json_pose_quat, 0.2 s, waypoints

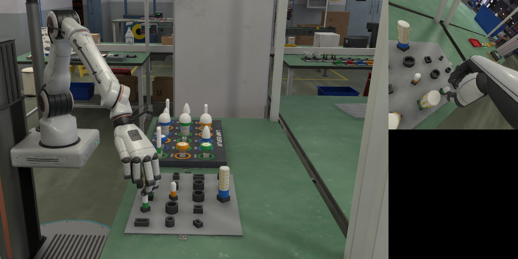R 494 -489 87, 0 0 -100, 60 -80 0, 27, tips 21 42 176, 34 91 178, 9 91 178, -14 57 94, -30 55 85. Base. Camera 678 -1632 662, -3 95 -32, 100 3 1
{"arm": {"position": [0.494, -0.489, 0.087], "rotation": [0.001, -0.949, -0.315, 0.001], "gripper": 0.027, "thumb": [0.021, 0.042, 0.176], "index": [0.034, 0.091, 0.178], "middle": [0.009, 0.091, 0.178], "ring": [-0.014, 0.057, 0.094], "little": [-0.030, 0.055, 0.085]}, "base": [0.000, 0.000, 0.000]}

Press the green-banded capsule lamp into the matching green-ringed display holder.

{"arm": {"rotation": [0.000, -0.949, -0.315, 0.001], "thumb": [0.021, 0.043, 0.176], "little": [-0.030, 0.055, 0.084]}}
